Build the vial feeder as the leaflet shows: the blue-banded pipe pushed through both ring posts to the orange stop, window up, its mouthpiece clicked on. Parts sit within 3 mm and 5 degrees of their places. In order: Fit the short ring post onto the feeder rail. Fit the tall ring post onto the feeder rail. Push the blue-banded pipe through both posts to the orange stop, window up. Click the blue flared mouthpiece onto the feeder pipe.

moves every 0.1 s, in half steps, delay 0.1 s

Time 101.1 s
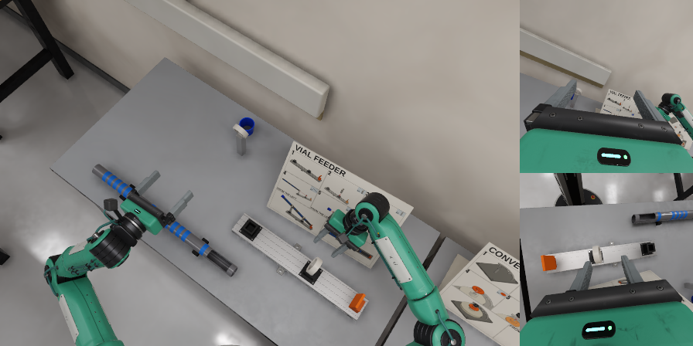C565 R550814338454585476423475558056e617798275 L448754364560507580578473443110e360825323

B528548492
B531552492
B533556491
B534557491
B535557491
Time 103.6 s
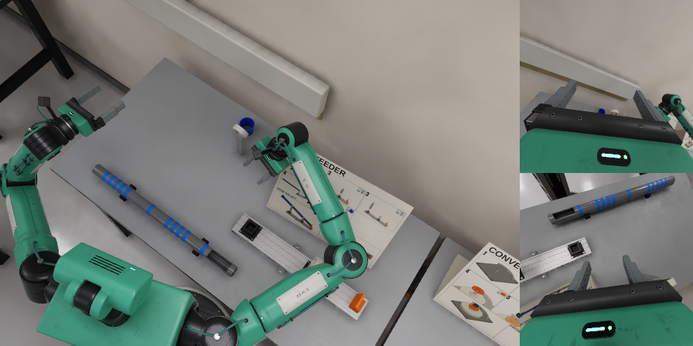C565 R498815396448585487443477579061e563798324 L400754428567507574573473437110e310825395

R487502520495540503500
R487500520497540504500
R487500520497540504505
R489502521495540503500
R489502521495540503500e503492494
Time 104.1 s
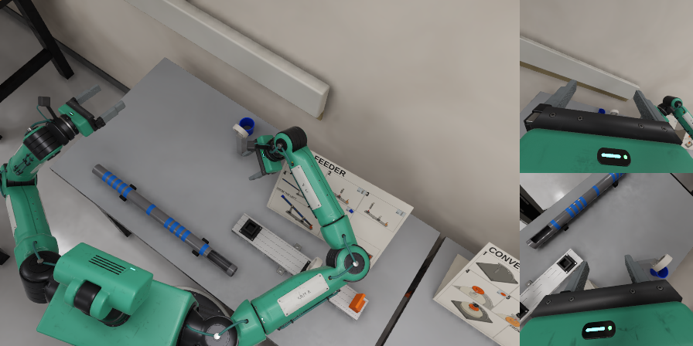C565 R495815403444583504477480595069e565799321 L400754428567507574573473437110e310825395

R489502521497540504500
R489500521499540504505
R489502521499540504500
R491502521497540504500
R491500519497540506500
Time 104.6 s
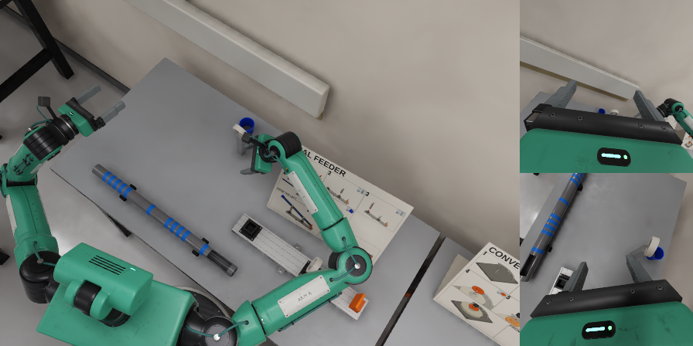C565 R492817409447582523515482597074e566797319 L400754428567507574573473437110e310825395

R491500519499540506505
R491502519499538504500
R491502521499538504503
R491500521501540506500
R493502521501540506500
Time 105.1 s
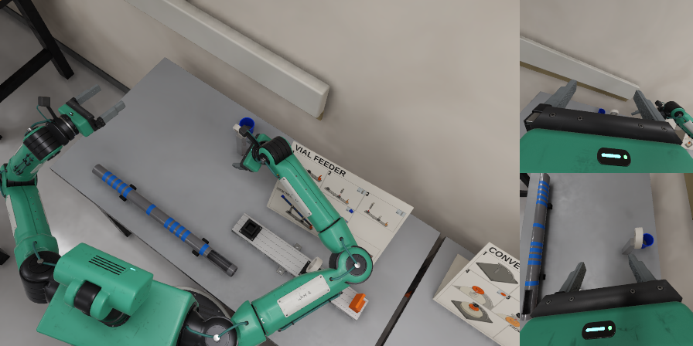C565 R490817416455580540551486585082e565796319 L400754428567507574573473437110e310825395

R493502519501540504500
R493500519501540504505
R491500519501540506500e487484518
R493500519501540506500
R496502518501540504500
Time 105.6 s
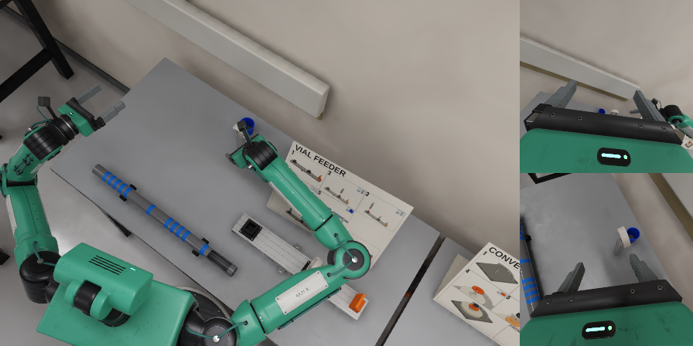C565 R488818422470578555580489559087e564793322 L400754428567507574573473437110e310825395

R494502517501540504503
R494500517503540505500
R494500517503540505500
R496502518503542505500
R496502518503542505500
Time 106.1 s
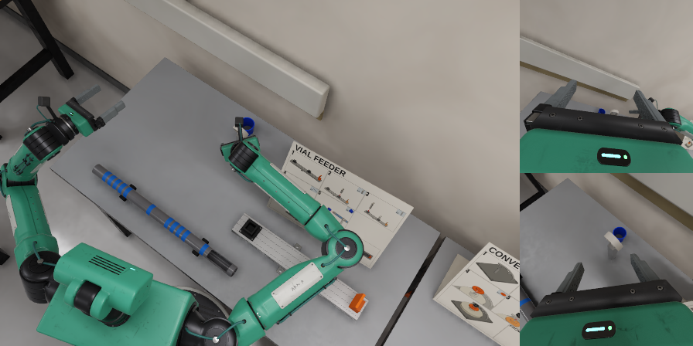C565 R486819427490576564597492525090e559790329 L400754428567507574573473437110e310825395

R496500518504540503500
R496500516504540503500
R496500514506540503500
R496500514506540503500e462488537
R496502514504540503500
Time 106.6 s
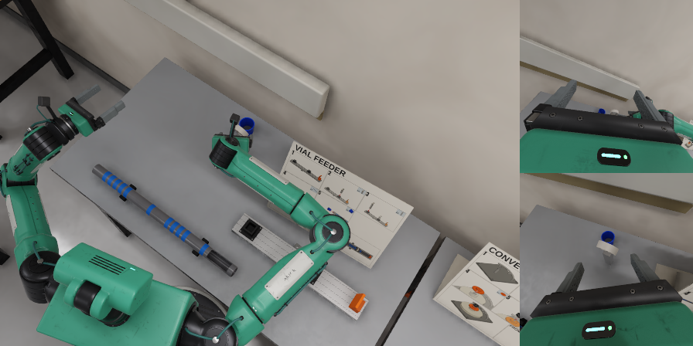C565 R485820433513573567599496486090e551789339 L400754428567507574573473437110e310825395

R494500513504540501500
R494502513506540501500
R496500514506538501500
R496500512504534501500
R497500508504530501500
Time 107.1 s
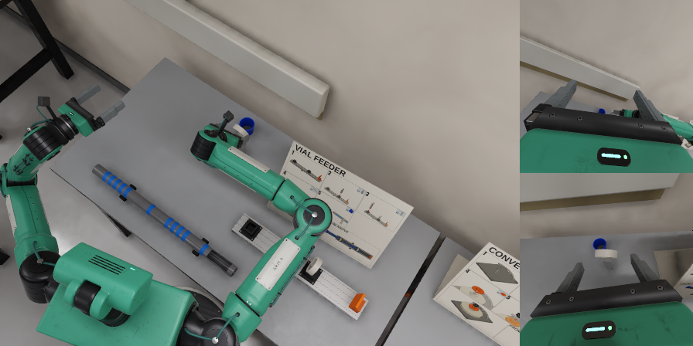C565 R484821437536571560586499450090e539787350 L400754428567507574573473437110e310825395

R497500504504522501500
R500500500502512500500
hold
hold
R500498498
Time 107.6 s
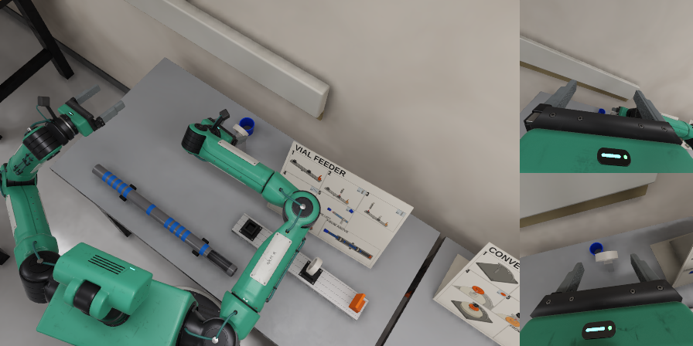C565 R483821439546570554576500435090e533787354 L400754428567507574573473437110e310825395

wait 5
R503498496
hold
R503498496
hold
hold
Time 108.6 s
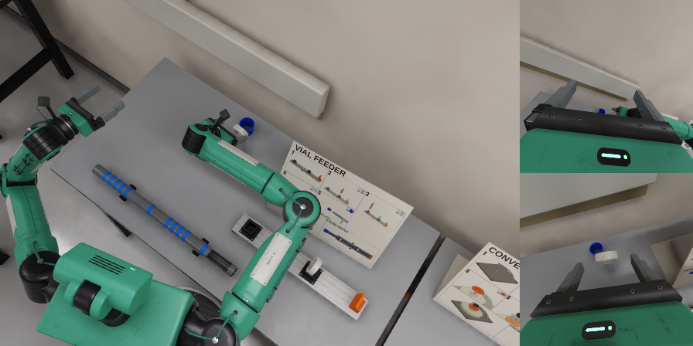C565 R483821439546570555577500436090e533787354 L400754428567507574573473437110e310825395

R504508501
R509522507
R514538514
R519550521502502500496
R521552525
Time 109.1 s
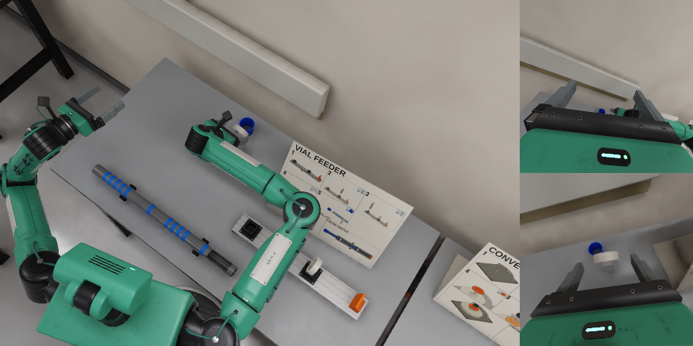C565 R485828442546570555576500435090e533790354 L400754428567507574573473437110e310825395

R521546523500500502491
R519534521
R520526519
R514518514
R509510507
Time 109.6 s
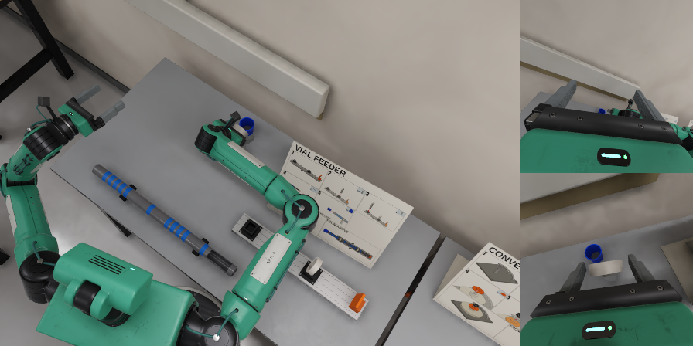C565 R490839448546570554576501435081e533796355 L400754428567507574573473437110e310825395

R504502501
R502500498502500500497
R500498498502500500460
R501498496500500500460
R501498496500500500460
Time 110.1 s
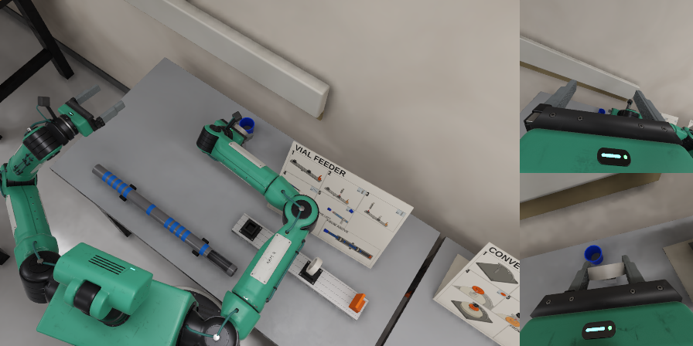C565 R491840449546570555576501435059e533798355 L400754428567507574573473437110e310825395

R502498498500500500490
R502498498500500500490
R501498496500500500490
R501498496
hold
hold
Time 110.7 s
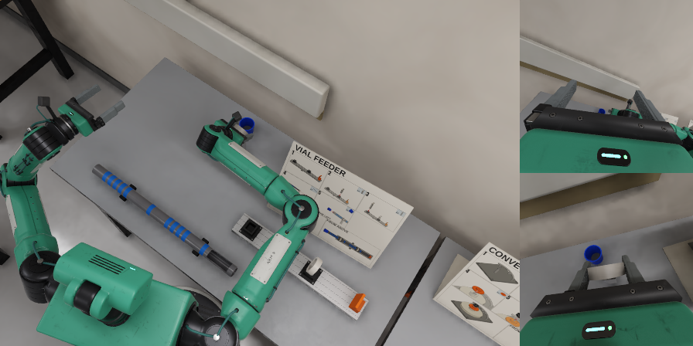C565 R491840449546570555576501435059e533797355 L400754428567507574573473437110e310825395

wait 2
R502490498
R501480496500498500500
R501470490500494500500
R503464480500490500500
R504464468502484500500
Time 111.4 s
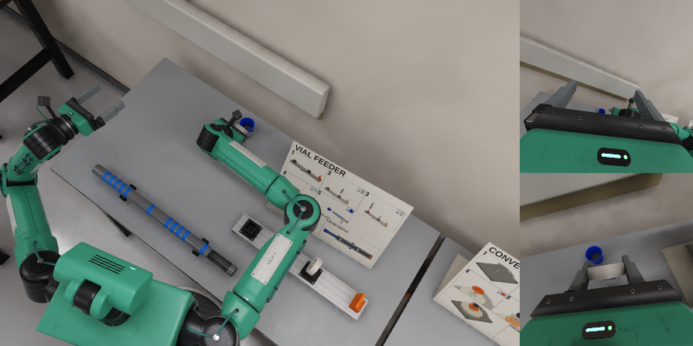C565 R491836448544570556578500438059e534796354 L400754428567507574573473437110e310825395

R502470456502476500500e545484466
R503480448500468500500e557490454
R504486442500464500500e562494444
R505490438500464500500
R505488438500462500500
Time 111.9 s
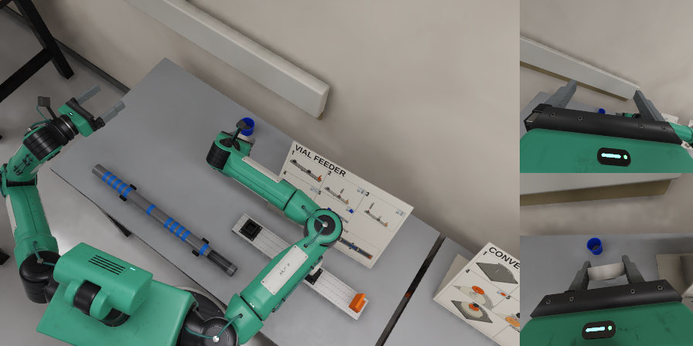C565 R491830435527570566592501461059e548792343 L400754428567507574573473437110e310825395

R505488438500462500500
R505488436500462500500
R503488436500462500500 L501498496
R503490436500462500500
R503490436500462500500e538498429
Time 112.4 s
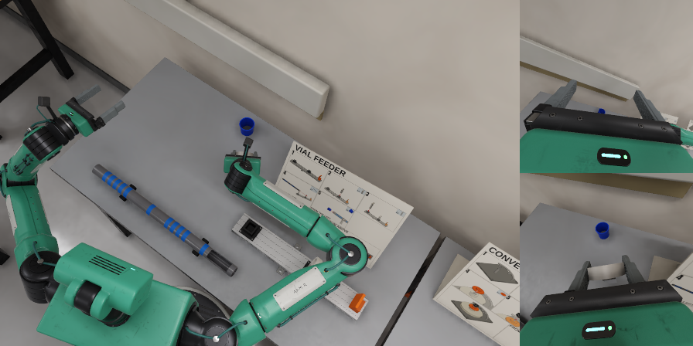C565 R492827418502569572600501496059e563793324 L400754428567507574573473437110e310825395

R503488436500462500500e534496428
R501488436500462500500e533498426
R501488434500462500500
R503488434500462500500
R503488434500462500500
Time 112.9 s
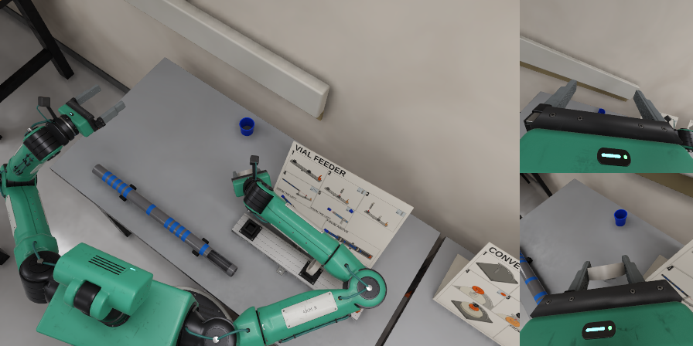C565 R493825401477569568595501531059e573793302 L400754428567507574573473437110e310825394

R503490434500462500500
R503488434500462500500
R504488432500462500500
R504490432500462500500
R503492436500464500500
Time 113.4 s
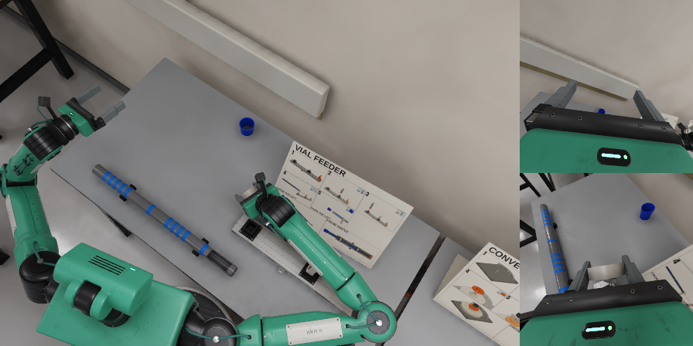C565 R493822382454569556578501563059e577795282 L401754428567507574573473437110e310825395

R502496440500468500500
R503502452500474500500
R503508466500480500500
R501508482
R499508492500496500500
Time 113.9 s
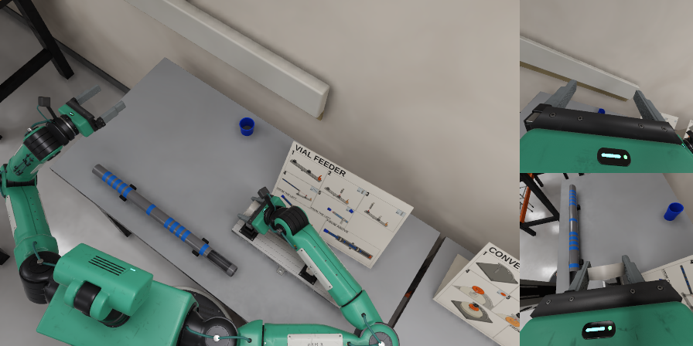C565 R494823370442569543560500580059e578797270 L401754428567507574573473437110e310825395

hold
hold
R500498498
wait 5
R496496499
hold
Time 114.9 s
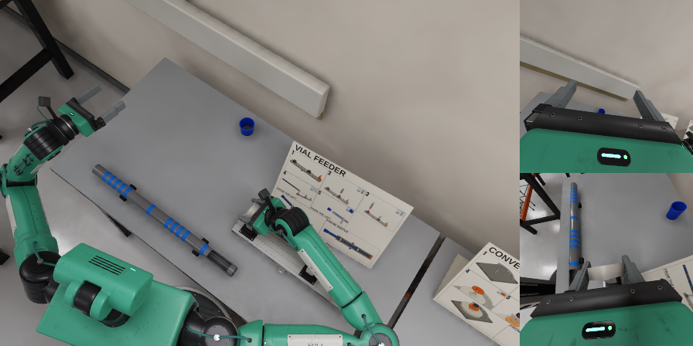C565 R494824369442569543560500580059e578798269 L401754428567507574573473437110e310825395

hold
R498498498
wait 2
R498500498
R496502499498500500500
R496504499
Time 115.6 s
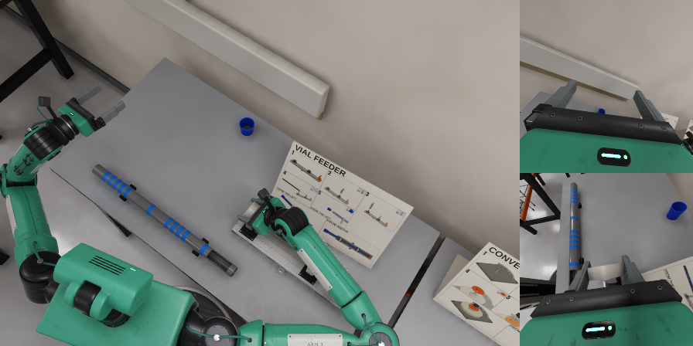C565 R494824370442569543560500580059e578798270 L401754428567507574573473437110e310825395

R498508498
R499508496
R499508496
R498510498
R498510498
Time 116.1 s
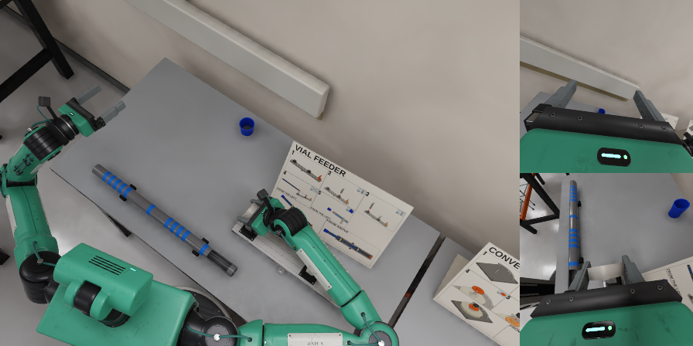C565 R493827370442569542560501580059e578798270 L401754428567507574573473437110e310825395

R500508498
R500508498
R498508498
R498508498e502496502
R498508498
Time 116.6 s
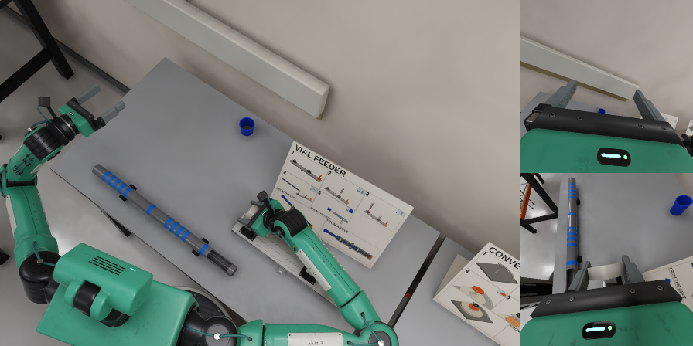C565 R493830370442570542560501580059e578799270 L401754428567507574573473437110e310825395

R498508498
R498510498
R500508498
R500506498
R500508498
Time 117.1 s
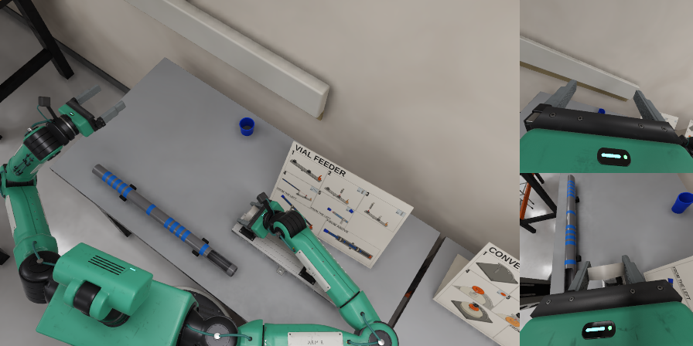C565 R493833370442569542560501580059e578799270 L401754428567507574573473437110e310824394

R500498498500500500500
hold
hold
hold
hold
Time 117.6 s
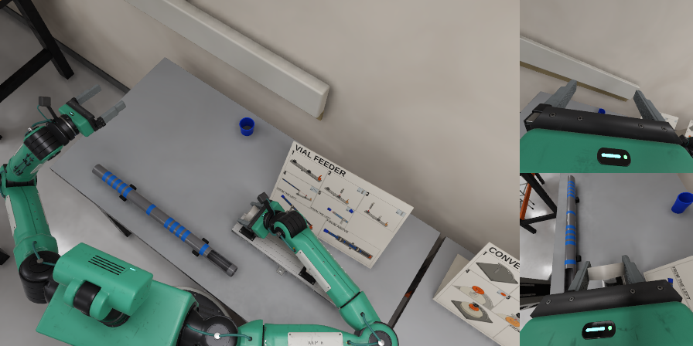C565 R493833370442569542560501580059e578799270 L401754428567507574573473437110e310824394

hold
R498498500500500500531
hold
hold
hold
hold
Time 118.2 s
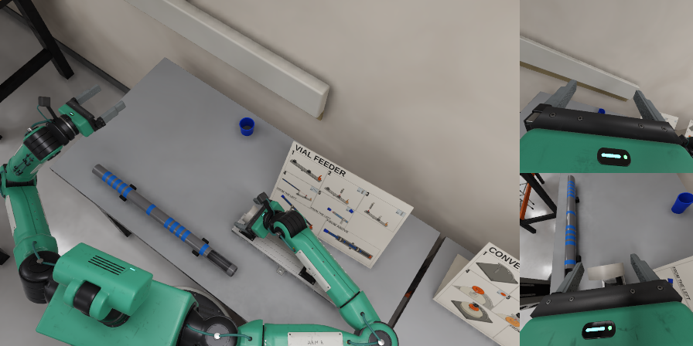C565 R493833370442569542560501580090e578799270 L401754428567507574573473437110e310824394

hold
hold
hold
hold
hold
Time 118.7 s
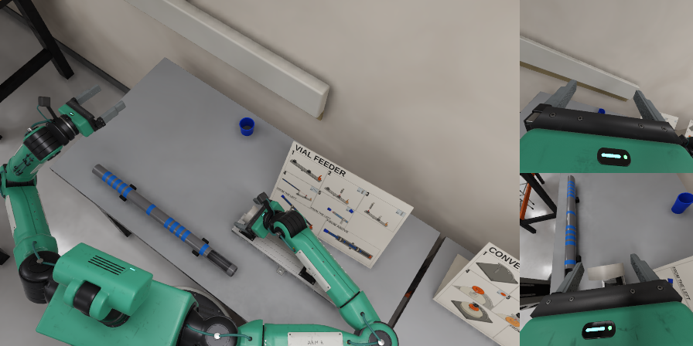C565 R493833370442569542560501580090e578799270 L401754428567507574573473437110e310824394

R503494494 L496502497504500499500
R507486491 L494510497508502497496
R514476486 L491518495515504494500
R521466481 L489526494521504491494
R530458476500502500500 L485536494526506488500
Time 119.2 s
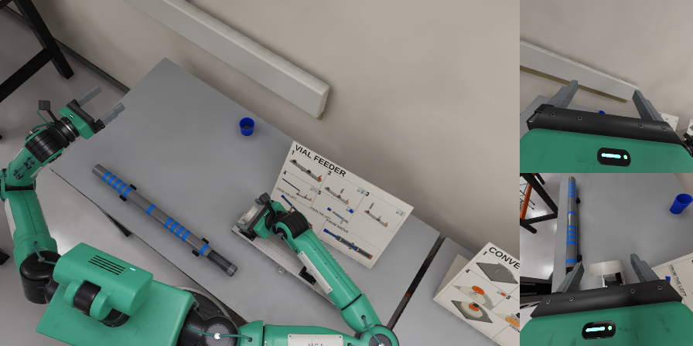C565 R495830368442569542560501580090e578799267 L400756428568501573571476434106e307830391

R536454471500504500500 L483542492531508484496e478600424
R544456462502508500500 L483546492533508484500e487604417
R551464453502514502500 L483550490531510484495
R561472442503522505500 L479554489529514482500e462560400
R567476437503526505500 L477556489527516484494e429512399
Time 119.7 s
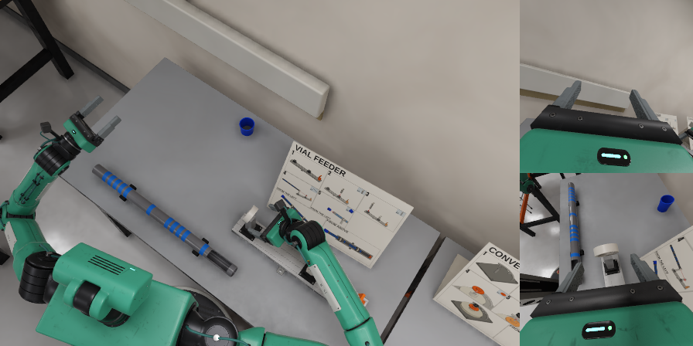C565 R506819359444568547565501576090e575797250 L396768426572472564563486424093e300854370

R570478433505530505500 L478562487524520485500e404456410
R572480431505532505500 L478568487522524489495
R575482430505530505500 L478572487517528494500
R576484432506530503500e428520395 L480570487512532498495
R576484432506532503500e426522409 L482568485509532505500
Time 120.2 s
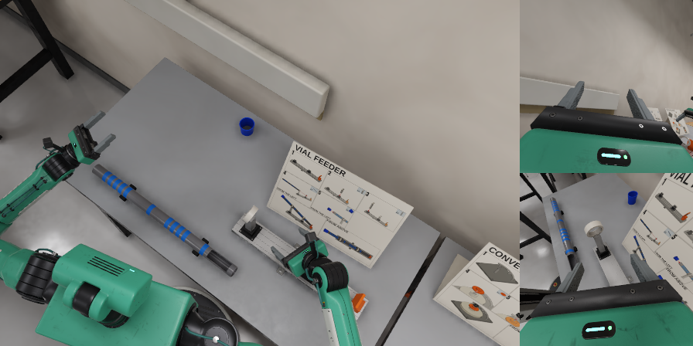C565 R526813340457563564584501555090e560799215 L390787423578453541545497411082e276841348

R575482430506530503500e423524414 L484566486506532513497
R575482428506530503500 L486560486504532517500
R577482428506532503500 L486556488501530520497
R577482430506532501500 L488554488501528524500
R574482432506530501500e434522452 L488550488502526527500
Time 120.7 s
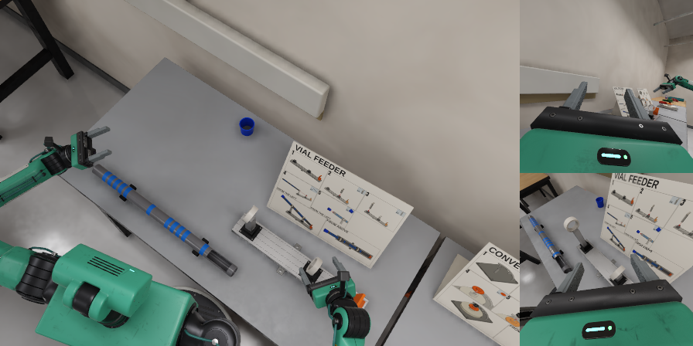C565 R547809321477558578596501527090e538805192 L386805420591462513516505401071e268817349

R565484439506526501500 L490548488502524527500
R556486447506522501500 L491546489502522529500
R540490461504516501500 L491544491502522529500
R524494475502510500500 L489542490504522529500
R512498490500506500500 L489542490506520531500
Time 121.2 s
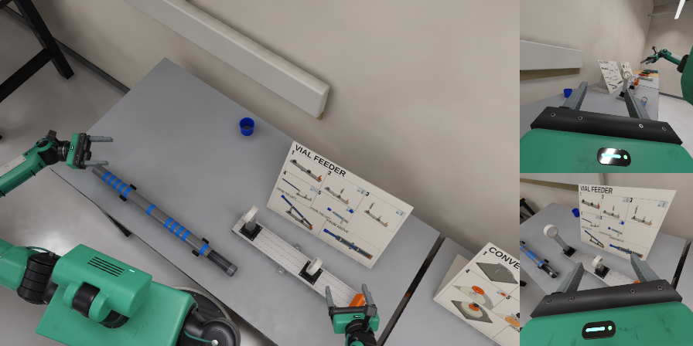C565 R564805306495554584600501505090e524809183 L382819417599486490491508401071e269815352

L489540492506518531500
L489540492506518531500
R498498498 L489538490506518531500
L487538490508518531500
L487536492510518532500
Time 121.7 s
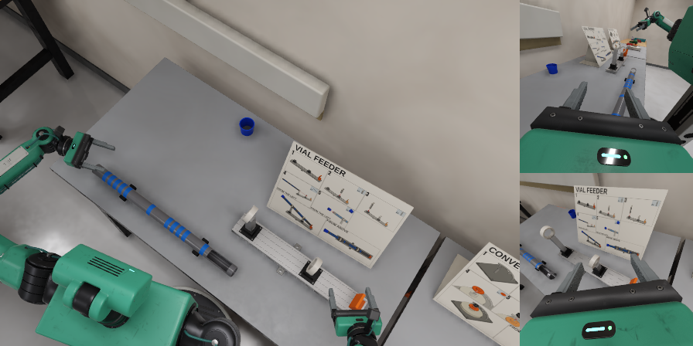C565 R565805304498554584600501502090e523808183 L379831415595516473471507405071e272817356

L487536492510516532500
L487536492510516532500
L487536492512516532500
L487534494512514532500
L485534494512514530500
